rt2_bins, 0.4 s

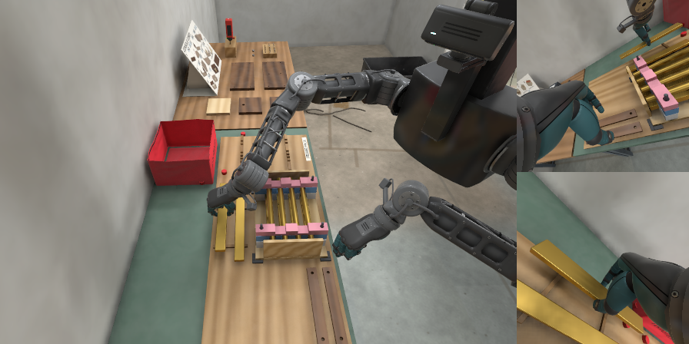R 721 -242 871, -9 -16 -98, 87 -49 0, 16, tips 15 25 124, 15 67 126, 7 45 64, -10 42 57. L 515 116 967, 0 0 -100, -97 26 0, 26, tips 15 -18 124, 15 -76 125, 6 -43 74, -10 -40 66. Base. Camera 937 372 1698, -36 -61 -70, -86 52 -1

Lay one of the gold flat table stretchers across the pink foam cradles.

0 80 148 174 128 128 128 252 128 128 128 128 128 128 128 128 128 128 128 128 128 128 128 128 128 128 185 128 128 128 128 128 128 128 128 128 128 128 128 128 128 128
